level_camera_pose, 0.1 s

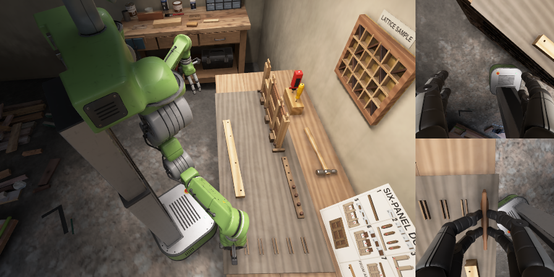R 28 887 182, 0 100 0, -100 0 -1, 2, tips 18 -9 147, 18 10 146, -18 9 147, -18 -9 147. L -163 758 1011, 0 100 0, 58 0 -81, 126, tips 18 74 147, 18 -74 147, -18 -74 147, -18 74 147. Base. Camera 989, -6 78 62, 100 8 0
R507722295500600500400500499002t500500500i500500500m500500500r500500500 L459690503500600500558500419126t500500500i500500500m500500500r500500500 B500500500

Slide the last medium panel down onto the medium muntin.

R507721295500600499400500499000t500511495i500486493m500483492r500517492
